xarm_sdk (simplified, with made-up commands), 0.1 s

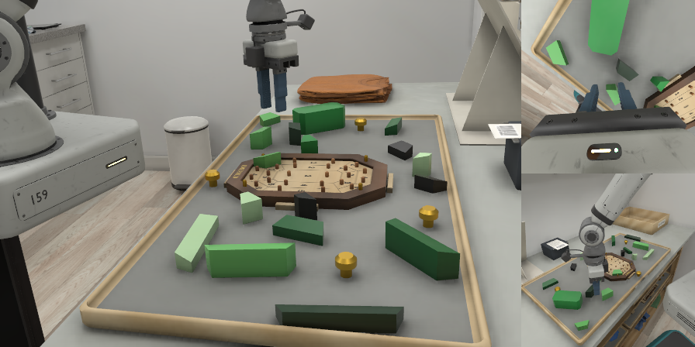R 310 403 89, 1 0 -100, 93 -38 1, 36. Camera 832 -497 340, -50 79 -35, 86 51 -7
arm.set_servo_cartesian([310.3, 403.3, 89.3, 179.5, 0.0, 67.8])
arm.set_gripper_position(277)

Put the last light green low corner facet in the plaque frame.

arm.set_servo_cartesian([274.4, 465.7, 82.1, 179.8, -0.4, 70.3])
